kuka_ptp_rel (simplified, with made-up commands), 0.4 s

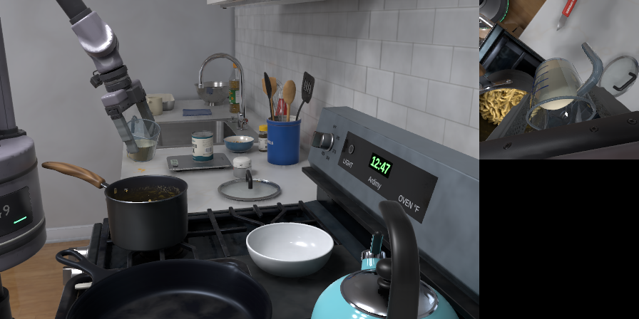R joints -51 15 133 -1 15 35, 288 320 1130, 20 26 -94, -19 96 23, 86. Torso joints 302. Camera 1148 -543 1424, -53 80 -28, 84 55 -1

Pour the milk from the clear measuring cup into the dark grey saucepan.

PTP_REL {A1 11.80, A2 -0.92, A3 1.48, A4 26.82, A5 6.14, A6 -34.25}
GRIP(76.2)
